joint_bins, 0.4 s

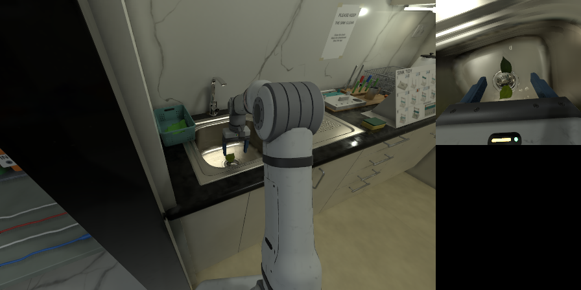R joints -2 25 93 0 63 -5, 615 14 863, -4 -1 -100, -13 99 0, 89. Torso joints 320. Base. Camera 29 142 1366, 79 -6 -62, -8 -100 0

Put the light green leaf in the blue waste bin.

130 163 82 122 151 93 138 128 128 128 128
